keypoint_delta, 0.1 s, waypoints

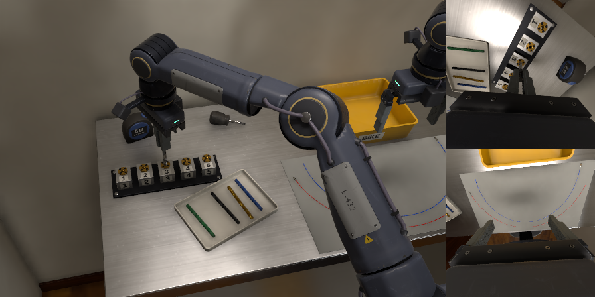R 390 614 660, 0 100 0, 97 0 23, 110. L -108 705 672, 0 100 0, -62 0 78, 6. Camera 1661, 2 73 68, 100 -3 0

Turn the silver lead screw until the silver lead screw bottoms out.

R500500500501500500501500500 L500499499511501500486501503
